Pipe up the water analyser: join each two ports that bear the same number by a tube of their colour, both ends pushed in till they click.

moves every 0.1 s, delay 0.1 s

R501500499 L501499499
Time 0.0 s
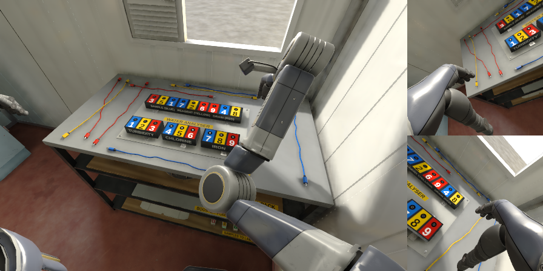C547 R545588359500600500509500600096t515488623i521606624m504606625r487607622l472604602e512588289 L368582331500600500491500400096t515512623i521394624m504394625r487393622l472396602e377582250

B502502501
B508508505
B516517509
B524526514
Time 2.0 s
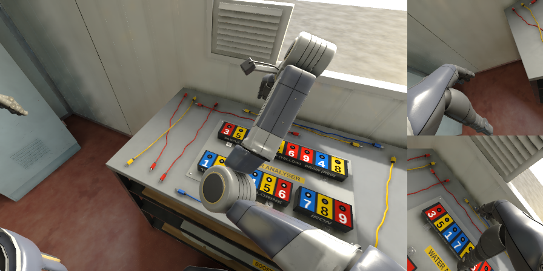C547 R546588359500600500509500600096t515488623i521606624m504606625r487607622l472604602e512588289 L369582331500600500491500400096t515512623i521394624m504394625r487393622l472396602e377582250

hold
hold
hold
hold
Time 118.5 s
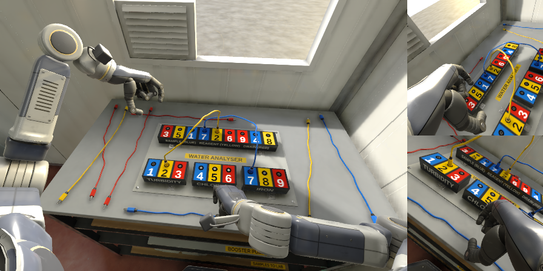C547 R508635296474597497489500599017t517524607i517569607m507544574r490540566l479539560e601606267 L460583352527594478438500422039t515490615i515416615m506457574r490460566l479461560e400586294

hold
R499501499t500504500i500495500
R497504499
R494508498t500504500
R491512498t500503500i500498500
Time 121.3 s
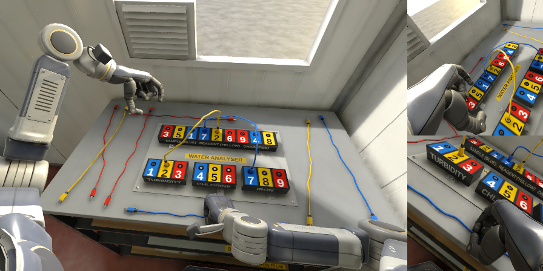C547 R501647296474597497489500599000t518534605i519550607m506544575r490540566l478539560e595610268 L460583352527594478438500422039t515490615i515416615m506457574r490460566l479461560e400586294

Rt500504499i501497498m500500497r500500497l500500497
Rt500506498i501495497l501500497
Rt500506498m500500497r500500497
Rt500506498m500500497r500500497l501501497
R501501499i501494496m500500497
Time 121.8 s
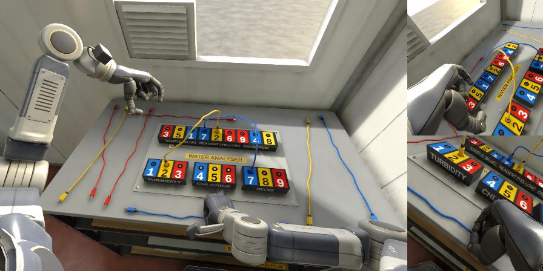C547 R501647296474596497489500599000t518535605i520550607m507544572r490540564l479539557e595610268 L460582352527594479438500422039t515490615i515416615m506457574r490460566l479461560e400586294

R501499499m500500497r500500497
R500495499i501493496m500500497r500500497l500500498
R500489499m500500497l500500498
R500482499t500504499i500495497m500500497r500501497l500500498
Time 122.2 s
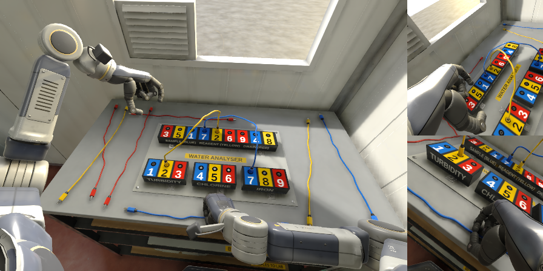C547 R501646296474597497489500599000t518536606i520550608m507544568r490540560l479540554e595610268 L460583352527594478438500422039t515490615i515416615m506457574r490460566l479461560e400586294

R501476499501501500500t499503499i499496497l500501498
R501470498501501501500m500501499r499502500l500501500e493499509
R500464498501501501500i501496497m500500501l500500501e490498513
R500458499502501501500e485498517
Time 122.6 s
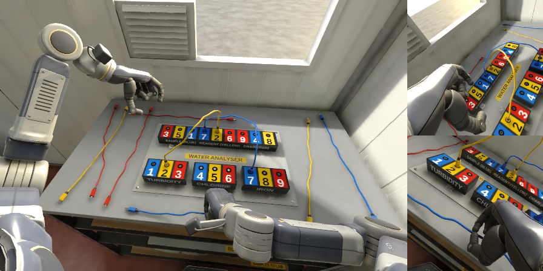C547 R501638296474596498490499599000t518535606i519550608m507544565r490541557l479541552e593610270 L460582352527594478438500422039t515490615i515416615m506457574r490460566l479461560e400586294

R500455499502502501500r500500501e480497522
R501453499502502502500e477493527
R501452499502501502500t500504499i501495497e476486530
R504454500502501502500t500505498i501494496m500501499r500500499l501500499e483474533
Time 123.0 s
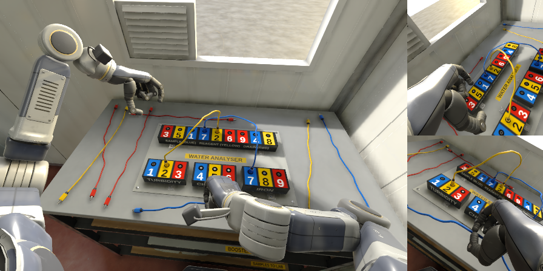C547 R501617296471596501492496600000t518535606i520550608m507544566r490542559l478541553e584609280 L460583352527594478438500422039t515490615i515416615m506457574r490460566l479461560e400586294

R509456503502502502500m500501498r500501498l500501498e499459532
R516458505502502502500t499506497i499493495e516450524
R523460507503502502500t499507497m500500498r500501498e531449511
R530464509503502502500t499505498i498495496e544454493 L505499498
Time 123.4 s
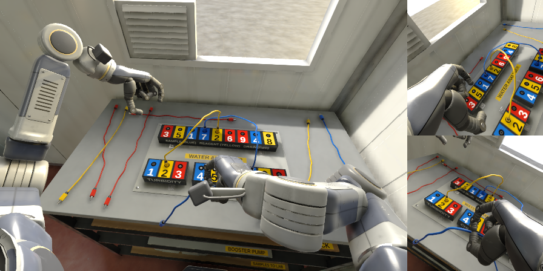C547 R505597297469595505495493600000t519536606i523549608m507545564r490543557l478541552e583592293 L460583352527594478438500422039t515490615i515416615m506457574r490460566l479461560e400586293

R535468511502502502500t499504498e555462476 L511499497
R540470513502502502500t499503499i499496497m500500501r500500501l501500501e559471460 L521499496
R543471515502503503500m500500502r500499502l501499501e552485451 L532499496e509497510
R544471515503503503500m500500503l501499502e537502453 L543498495e514495514
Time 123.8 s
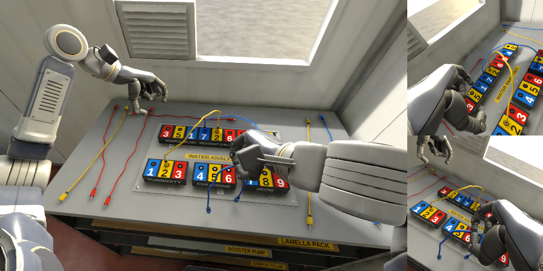C547 R519582303467594510498489599000t518536606i522549608m507545563r490543556l478542552e605574285 L465582351527594478438500422039t515490615i515416615m506457574r490460566l479461560e401586295

R544471516503502502500r500499502e523512461 L551499493e519496518
R544472516503502502500e516513468 L554499493e523494519
R544472516503502503500t501504498i501495497e511511473 L554499493
R544472516503502502500t501505498i501495496r500500499e508506479 L555498493501500500500
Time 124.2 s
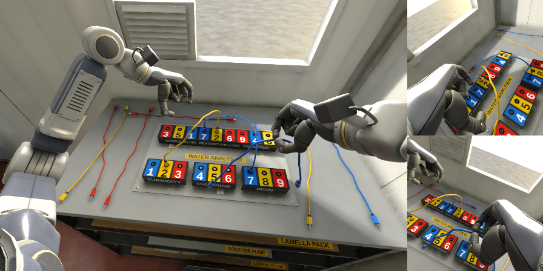C547 R536571310464592515502485599000t517536607i519550608m507544566r490542559l479541553e617577267 L483582349527594478438500422039t515490615i515416615m506457574r490460566l479461560e409584302

R543472515503503502500i501494496m500500499r500501498l500501499e506502484 L555499493
R543472515503503502500t501504498i501496497e505498488 L554498493
R543472516503502502500r499500500e505495490 L554499493
R543471516503502502500m500500501r500500501l500499501e504493494 L554499493
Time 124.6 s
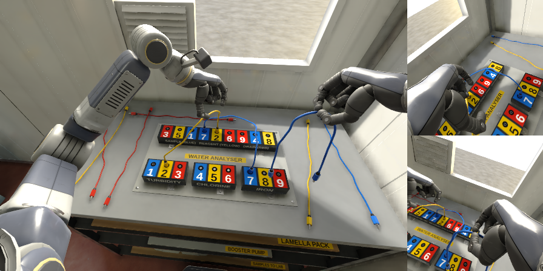C547 R558557318461590521507480598000t517536607i519550608m507544565r490542558l478541553e620578259 L510582346526594479438500422039t515490615i515416615m506457574r490460566l479461560e422579310

R543471515503503502500i501495496e503490497 L554499493
R540473514503503502500t501505498i501494496m500500499r500500499l501500500e503489498 L554498493
R536476513502503502500t501506497l501501498 L554498493
R531479511502502501500t501507497i501493495m500500498r500501498 L550499493
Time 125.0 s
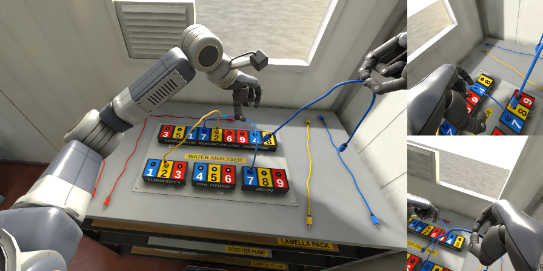C547 R577545326458587525511477597000t517536606i519549608m507544566r490542559l478541553e622574257 L534582344526594478438499422039t515490615i515416615m506457574r490460566l479461560e439574316

R524482509502502501500t501506497m500500498r500501498l500501499 L543500494
R517486507502501501500t501504498i501496497m500500499r500501499 L533499495
R511490504i499496497m500500501r500500501l500500501 L521499496
R505494502501501500500m500500502r500499502l500499501 L511499498
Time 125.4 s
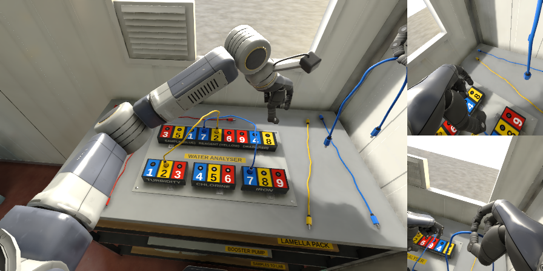C547 R589537330457586528513475596000t518536607i522549608m507545563r490543556l478542551e622569258 L554582341526594478438499422039t515490615i515416615m506457574r490460566l479461560e456570316

R501497500m500500502l501499502
Rm500500502
Rr500500501
hold
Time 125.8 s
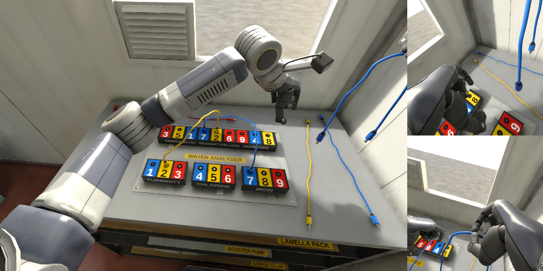C547 R591536331457585529514474596000t517535607i520549608m507544565r490542558l479541553e622568258 L557582341526594479438500422039t515490615i515416615m506457574r490460566l479461560e458570316

hold
hold
R497499499
hold
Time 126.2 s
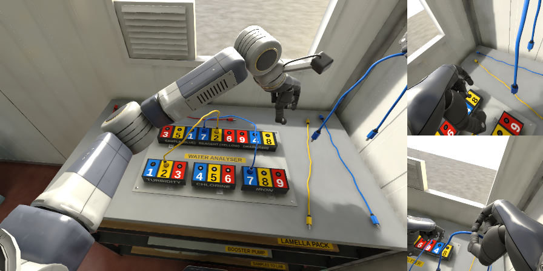C547 R591536331457585529514474596000t517535607i520549608m507544566r490542559l479541554e622568258 L557582341526594479438500422039t515490615i515416615m506457574r490460566l479461560e458570316

L498499499
hold
hold
hold
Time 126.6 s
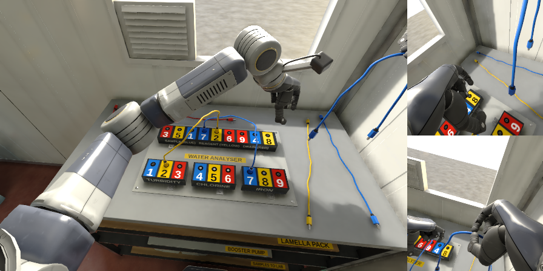C547 R590536331457585529514474596000t517535607i520549608m507544566r490542559l479541554e622568258 L557582341527594479438500422039t515490615i515416615m506457574r490460566l479461560e458570316

hold
hold
hold
hold
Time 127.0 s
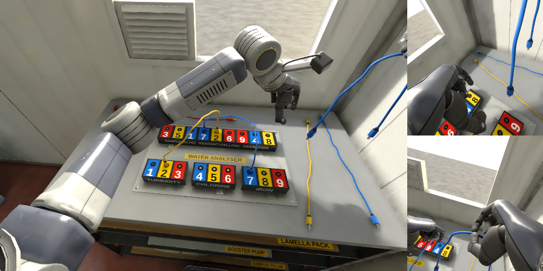C547 R590536331457585529514474596000t517535607i520549608m507544566r490542559l479541554e622568258 L557582341526594479438500422039t515490615i515416615m506457574r490460566l479461560e458570316

hold
hold
hold
hold
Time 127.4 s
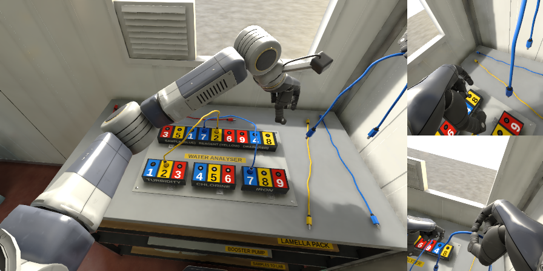C547 R590536331457585529514474596000t517535607i520549608m507544566r490542559l479541554e622568258 L557582341526594479438500422039t515490615i515416615m506457574r490460566l479461560e458570316

L501501495500499500500t500497496i501504494
L505503491500497500500t502488491i502511492
L510506486500495501500t500497500i500503500m500500499r500500499l500500499e507498499
L513508482500494501500t500500497i500501497m501500500r499500500l500499500e511496499
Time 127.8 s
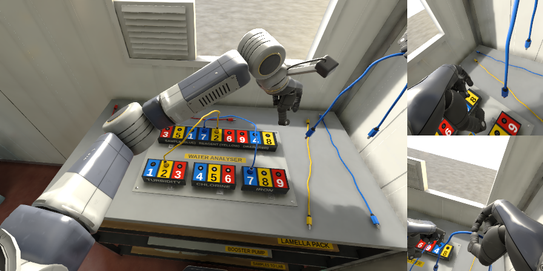C547 R590536331457585529514474596000t517535607i520549608m507544566r490542559l479541554e622568258 L559582340527594479439500420032t516486611i516422610m506457574r490460566l479461560e459570316

L514507481500494501500t500501497i500501498m501500500l500499500
L514506483500495501500i500502496m500500501l500500501
L510504488500497501500t500497498i500502499m499500500
L506502493t501495499i501503500r501500500
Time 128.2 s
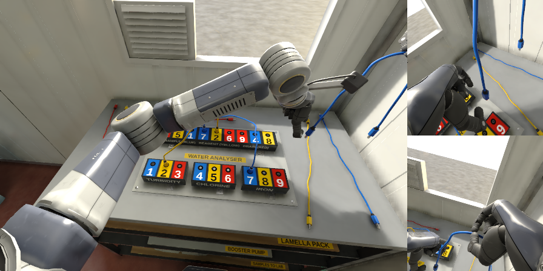C547 R590536331457585529514474596000t517535607i520549608m507544566r490542559l479541554e622568258 L566586332527595481447498415028t516483607i516424608m507457574r489460566l479461560e464569315

L502501496500499500500t500498499i500503499m500500499r501500499l500500499
Lt500498500i500502500m501500500
Li500502500
Lt500497499i500504499m500500498r500500498l501500499
Lt501497500i501504500m499500500r500500501l500500501
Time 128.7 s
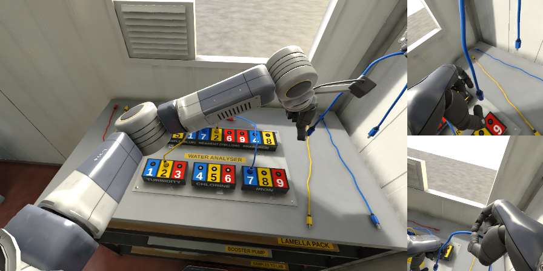C547 R590536331457585529514474596000t517535607i520549608m507544566r490542559l479541554e622568258 L567586331527595482448498415023t516480606i517428608m507457574r490460566l478461559e466569315

L501500498t501495500i501505500l500500501
L504500497l500500501
L505501496500499500500i500504500
L505501496t500498500i500504500
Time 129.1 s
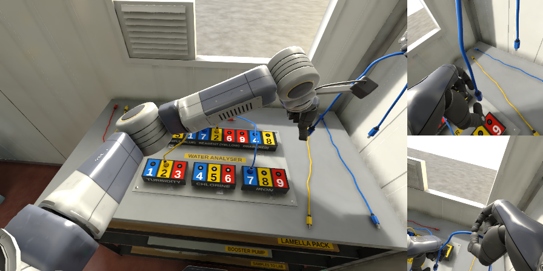C547 R590536331457585529514474596000t517535607i520549608m507544566r490542559l479541554e622568258 L568587330527595481448498415015t517475606i518433607m506457574r490460566l478461560e467569314

Lt500497500i500505500
Lt500497500i500505500
Lt501496500i501505500
Li501505500
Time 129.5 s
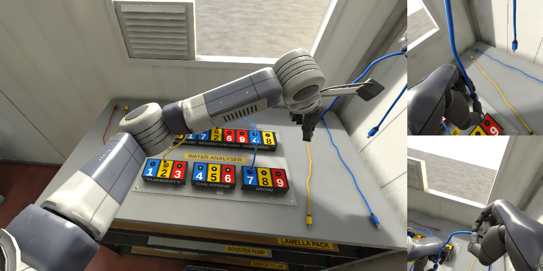C547 R590536331457585529514474596000t517535607i520549608m507544566r490542559l479541554e622568258 L569587330527595482449498414010t517472606i518438608m506457574r490460566l479461560e468568314

Lt500497500i500505500
Lt500497500i500505500
Lt500496500i501505500
Lt501496498i501505497r500500499l500500499
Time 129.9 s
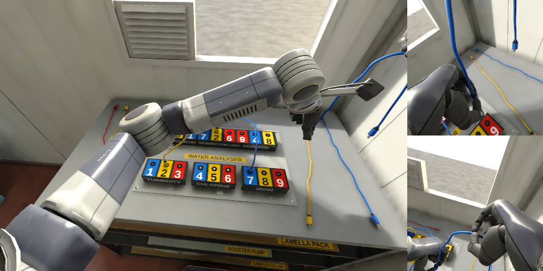C547 R590536331457585529514474596000t517535607i520549608m507544566r490542559l479541554e622568258 L569587330527595482449498414004t517468607i518443608m506457574r490460566l479461560e468568314

Ri500496497 L499498498t502486492i503513490m500500498r500500497l500500498
R503501498t500497503i499504502m500499502r500499502l500500501 L500493498500499500500t503477485i505521483m500500497l501500497
R508504498499500500500t499487506i497521507m500499505r500500502l501498503 L501486496t503475483i505522481r500500497
R517507497498499499500t498476508i496532508m500498505r500497504l500499503 L503476494500498499500t503474482i506525481m500500497r500500497l501499497
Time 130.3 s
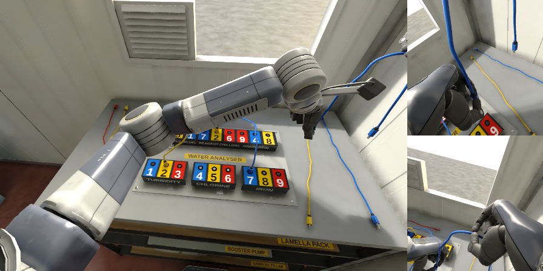C547 R591536331457585529514474596000t517535607i519550608m507544567r490542559l479541554e622568258 L570586329527595482449498414002t518467607i518443608m506457572r491460564l479461558e469568314

R524511496498499499500t497481505i496529505m499500506r500498504 L505466492500497499500t503474482m500500497
R530514496498499499500t499486502r500499505l500500502e502506490 L506457491501496499500i506525480m500500497r500500497l500500498e515471496
R534516496497498498500r500500502e502505489 L507451489501496499500m500500497r500500497l500500498e516466493
R532520495496498498500t500497501r500501501l500500502e501506491 L507449489500496499500e517466490
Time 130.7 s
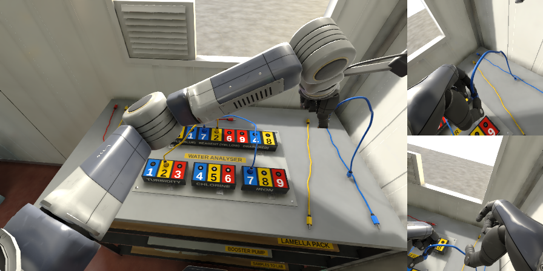C547 R601541330457587526512477597035t515513614i515582616m506543574r490540564l479540557e623571254 L572573327529594483453499412001t519466607i519443609m506457569r491460561l479460555e474559313

R527525496496498498500t500499500r500500501e500510494 L506450489500496499500t502474481m500500497r499499497l500499498
R520531496496498498500l500500501e499515492 L505455490501496499500
R513538495496498498500 L505462492m500500497l500499498
R505545495495498497500 L503472494500498500500
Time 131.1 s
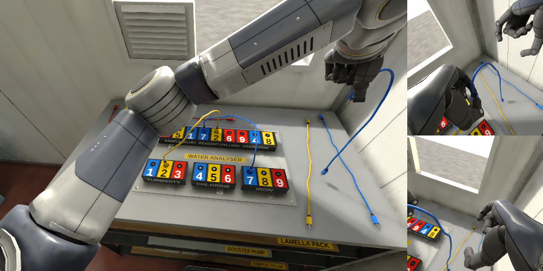C547 R614553329459589519509483598039t515510615i515584616m506544574r490540566l478540559e623575251 L575551323531594486458500409001t519466607i518443609m506457565r490459558l479459553e481545308

R500550495495498497500 L501482496m500499498r500499499l500499499
R497553495495497497500e491531489 L500492498500499499500
R496553495495497497500e490529488
R497553495495498497500e488528489 Li506525479m500499500r500498499
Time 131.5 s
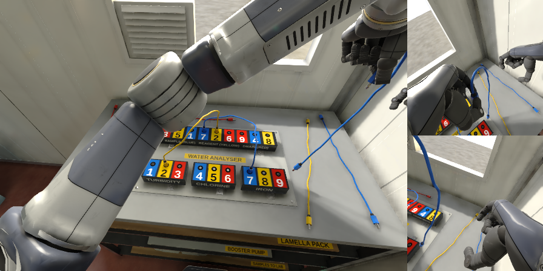C547 R615575326462592511504490599039t515510614i515584616m506544574r490540566l479540559e619588246 L577543321531594486460499408002t519466607i518443609m506456563r490459557l478458551e485539305

R497552495495498498500e487527490
R496552495495498498500e486526490 L498499498
R494551496496498498500e484525491
R492549498e482525491
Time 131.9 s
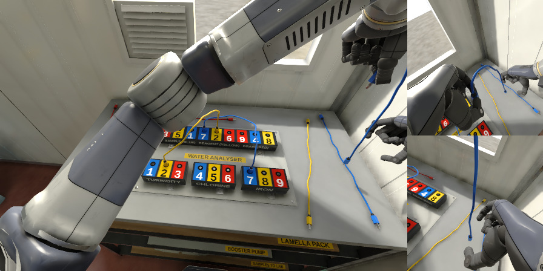C547 R614599324464593503501498600039t515510614i515584616m506544574r490540566l479540559e614601241 L577543321531594486460500408002t519466607i519443609m506455563r490457556l478458551e485539305

R491547499499499499500
R491541499
R492533499
R494523499
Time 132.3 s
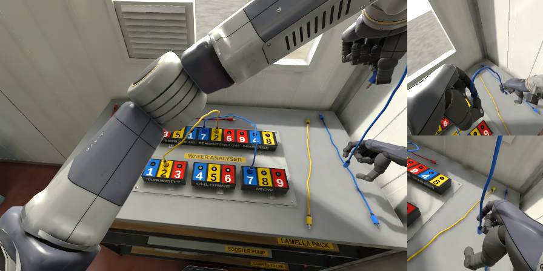C547 R612618324466594500499500600039t515510614i515584616m506544574r490540566l479540559e605612237 L577543321531594486460500408002t519466607i519443609m506455563r490457556l478458551e485539305

R495515500
R497507500
hold
hold
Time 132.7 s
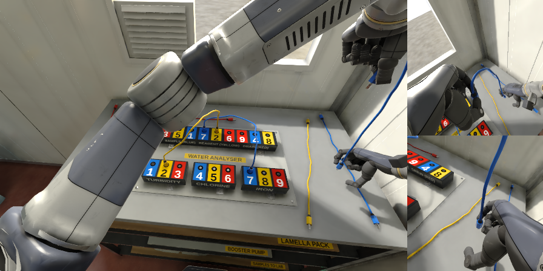C547 R609627324466594500499500600039t515510614i515584616m506544574r490540566l479540559e601616236 L577543321531594486460500408002t519466607i519443609m506455563r490457556l478458551e485539305

hold
hold
R500498499
hold
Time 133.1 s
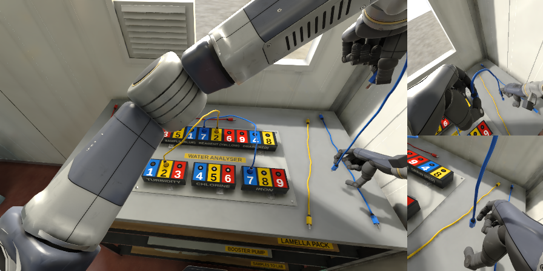C547 R609627324466594500499500600039t515510614i515584616m506544574r490540566l479540559e601616236 L577543321531594486460500408002t519466607i519443609m506455563r490457556l478458551e485539305

hold
hold
hold
hold
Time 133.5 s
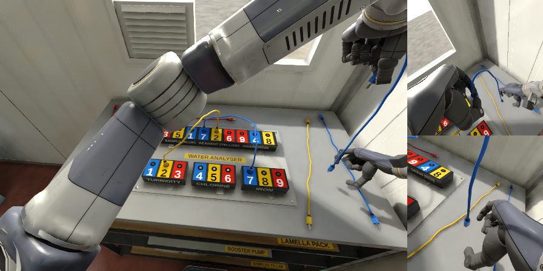C547 R610627324466594500499500600039t515510614i515584616m506544574r490540566l479540559e601616236 L577543321531594486460500408002t519466607i519443609m506455563r490457556l478458551e485539305

hold
hold
hold
hold
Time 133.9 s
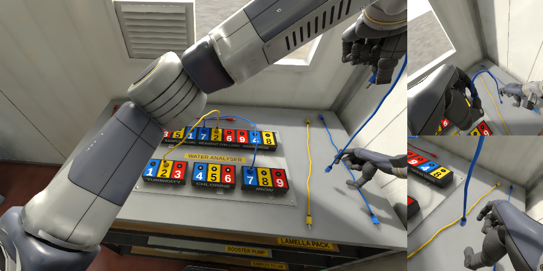C547 R610627324466594500499500600039t515510614i515584616m506544574r490540566l479540559e601616236 L577543321531594486460500408002t519466607i519443609m506455563r490457556l478458551e485539305

hold
hold
hold
hold
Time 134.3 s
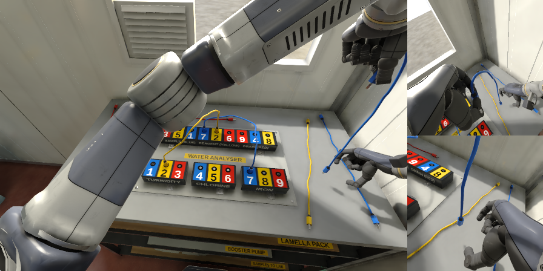C547 R610627324466594500499500600039t515510614i515584616m506544574r490540566l479540559e601616236 L577543321531594486460500408002t519466607i519443609m506455563r490457556l478458551e485539305

hold
hold
hold
hold
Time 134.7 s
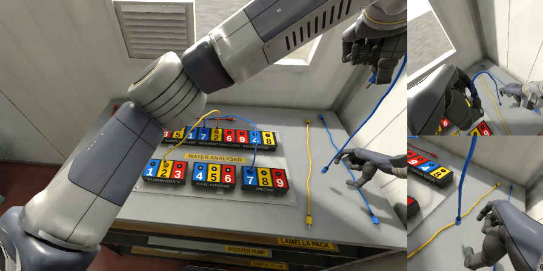C547 R610627324466594500499500600039t515510614i515584616m506544574r490540566l479540559e601616236 L577543321531594486460500408002t519466607i519443609m506455563r490457556l478458551e485539305

Lt501475481i506526478
hold
hold
hold
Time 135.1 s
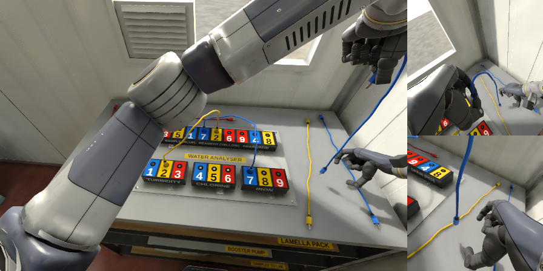C547 R610627324466594500499500600039t515510614i515584616m506544574r490540566l479540559e601616236 L577543321531594486460500408002t519466607i519443609m506455563r490457556l478458551e485539305

hold
hold
hold
hold
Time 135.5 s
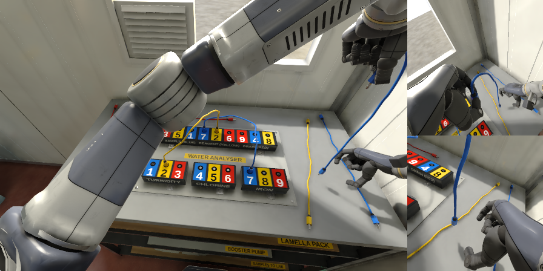C547 R610627324466594500499500600039t515510614i515584616m506544574r490540566l479540559e601616236 L577543321531594486460500408002t518466607i519443609m506455563r490457556l478458551e485539305

hold
hold
hold
hold
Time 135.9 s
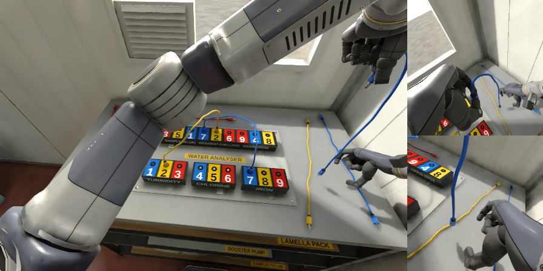C547 R610627324466594500499500600039t515510614i515584616m506544574r490540566l479540559e601616236 L577543321531594486460500408002t517466607i519443609m506455563r490457556l478458551e485539305

hold
hold
hold
hold
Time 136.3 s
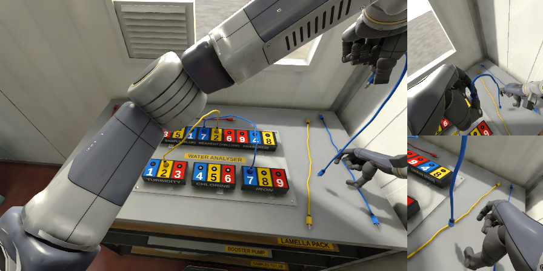C547 R610627324466594500499500600039t515510614i515584616m506544574r490540566l479540559e601616236 L577543321531594486460500408002t517466607i519443609m506455563r490457556l478458551e485539305

hold
hold
hold
Lt503476483i506526477
